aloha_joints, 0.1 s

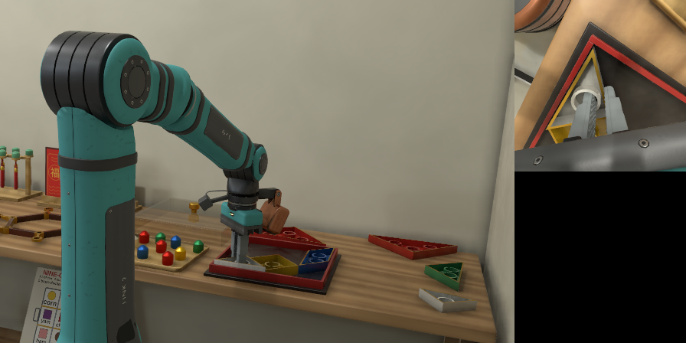R joints -11 -8 122 0 66 37, 535 91 32, 1 0 -100, 44 90 0, 13. Camera -536 -620 468, 83 53 -18, 54 -84 7
[-0.191, -0.145, 2.128, -0.001, 1.151, 0.652, 0.11]

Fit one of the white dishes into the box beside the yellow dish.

[-0.189, -0.143, 2.136, -0.001, 1.140, 0.650, 0.08]
